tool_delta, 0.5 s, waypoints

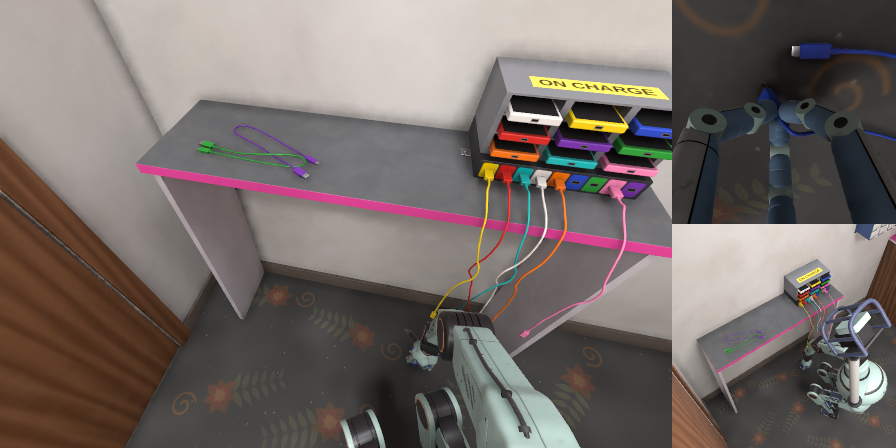R 318 1215 340, 2 100 -1, 99 -2 13, 4, tips 0 -15 146, 7 0 145, -8 0 145. Base. Head -15 50. Camera 1253, 0 77 64, 100 0 0

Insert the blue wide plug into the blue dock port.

R492497491500500500496t500512498i490504496m512504495 B500500500 E498500
